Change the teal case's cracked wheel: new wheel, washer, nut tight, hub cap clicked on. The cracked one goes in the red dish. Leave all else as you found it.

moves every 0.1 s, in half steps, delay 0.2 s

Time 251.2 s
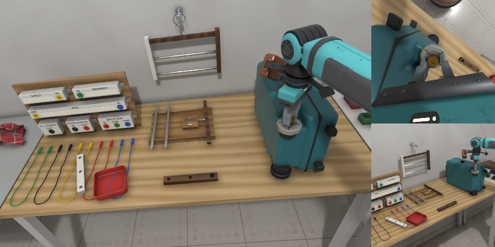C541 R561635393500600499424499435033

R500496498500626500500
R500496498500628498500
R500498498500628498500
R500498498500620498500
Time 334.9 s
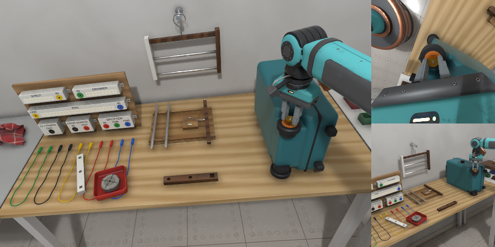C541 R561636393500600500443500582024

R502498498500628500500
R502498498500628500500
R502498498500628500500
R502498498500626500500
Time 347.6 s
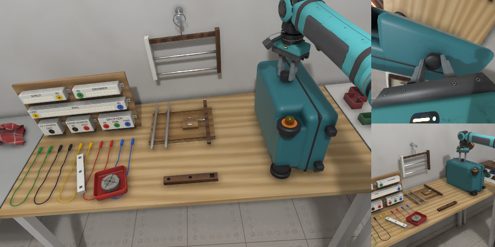C541 R571629442500600501449499586037

R478498394
R474500376
R472500365
R472500365
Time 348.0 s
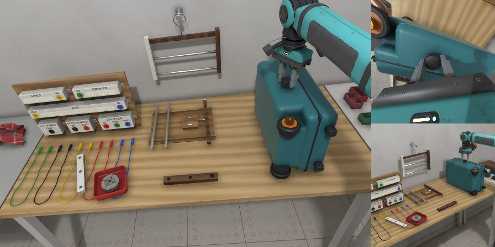C541 R569629430500600501449499586037

R474500376498500500500
R478500392
R484502414
R487504436
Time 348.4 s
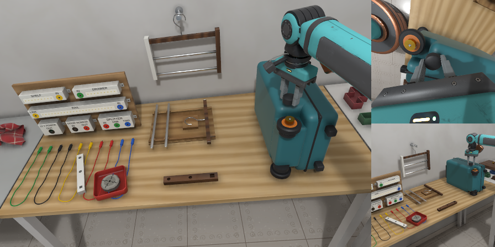C541 R564630409500600501449499586037

R493506462
R496506482
R500508494
R500510498
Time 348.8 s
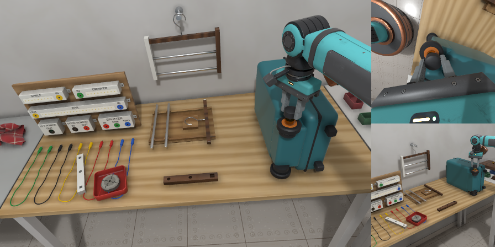C541 R561631394500600501449500586037

R502510498
R502514498
R502516498
R500516498
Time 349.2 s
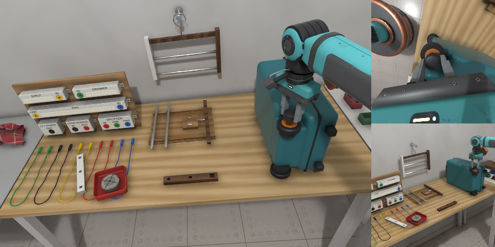C541 R561633394500600500449500586037

R500510498
hold
hold
hold
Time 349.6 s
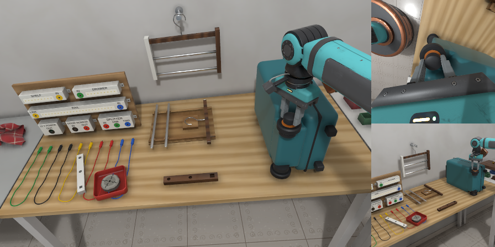C541 R561636394500600500449500586037

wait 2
R500502498
R500508498
R500514498
R500516498
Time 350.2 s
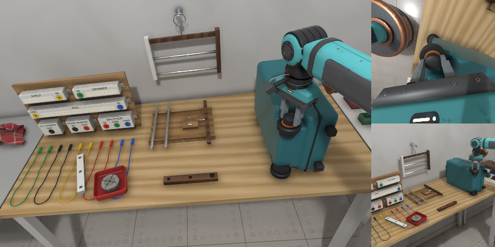C541 R561636394500600500449500586037

R500520498
R500524498
R502524498
hold
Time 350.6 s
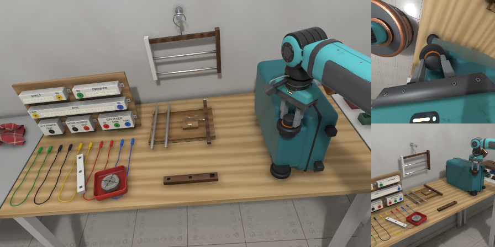C541 R561637394500600500449499586037

hold
R502514498
R502506498
R502500498
R502496498
hold
hold
R502494498500500500519
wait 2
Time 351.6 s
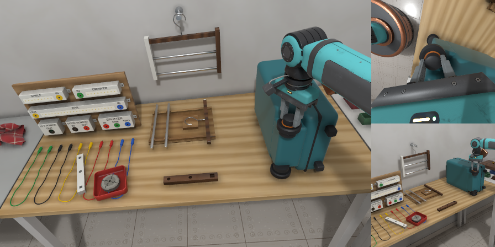C541 R561637394500600500449500586037

R500498498
R500496498
R500486498
R500470498
R500440498
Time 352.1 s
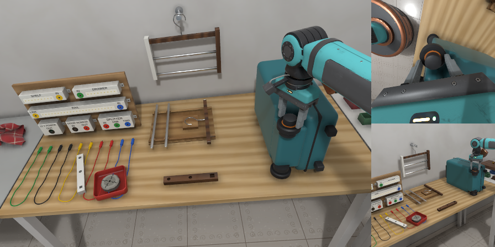C541 R561636394500600500449500586056

R500416498
R500404498
R500408498
R500430498
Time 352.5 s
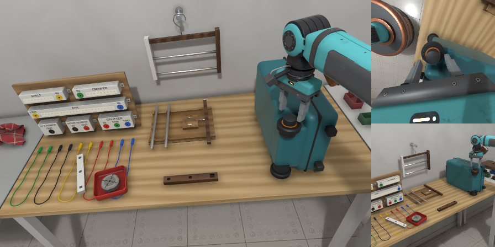C541 R561628394500600500449500586056

R500452498
R500474498
hold
hold
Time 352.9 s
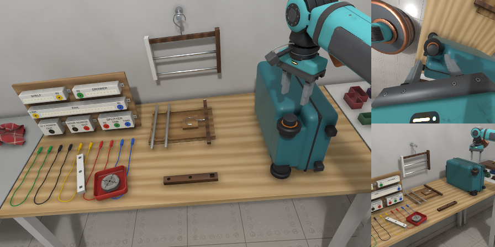C541 R561615394500600500449500586056

R502498496
hold
hold
R500498498
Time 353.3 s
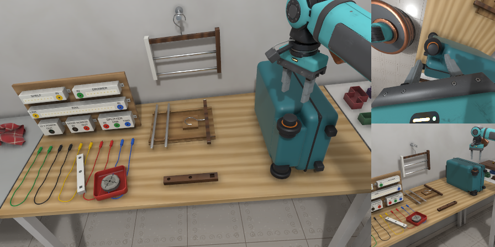C541 R561613394500600500449500586056

hold
hold
hold
hold
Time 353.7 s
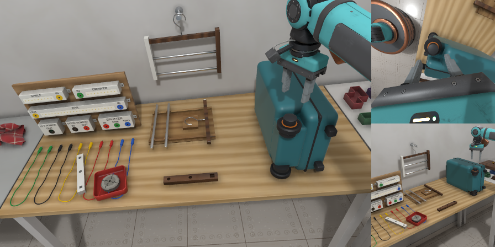C541 R561613394500600500449500586056

hold
hold
hold
hold
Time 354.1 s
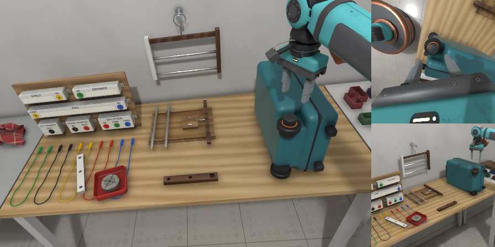C541 R561613394500600500449500586056

done
